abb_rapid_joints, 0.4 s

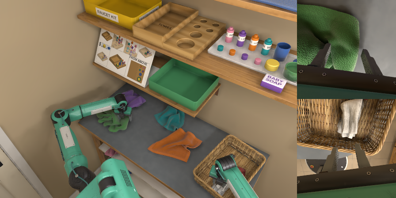R joints 125 58 -113 119 -74 85 -134, 501 -276 141, 8 1 -100, 18 -98 0, 37. L joints 106 68 -110 96 -90 80 -126, 600 470 31, 12 5 -99, 43 -90 1, 68. Torso joints 492. Base. Camera -155 -385 1362, 54 45 -71, 61 -79 -4
T_ROB_R: MoveAbsJ [125.2,57.7,-113.2,118.5,-74.2,84.6,-133.6], vmax, fine, tool0;
T_ROB_R: g_MoveTo 36.5;
T_ROB_L: MoveAbsJ [106.0,67.6,-109.5,96.5,-90.4,79.6,-125.9], vmax, fine, tool0;
T_ROB_L: g_MoveTo 68.5;
Set_torso [491.8];
Set_base [0.0,0.0,0.0];

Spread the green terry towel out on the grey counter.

T_ROB_L: MoveAbsJ [107.4,67.4,-112.0,96.6,-90.0,78.4,-125.8], vmax, fine, tool0;
Set_base [0.0,0.2,0.0];
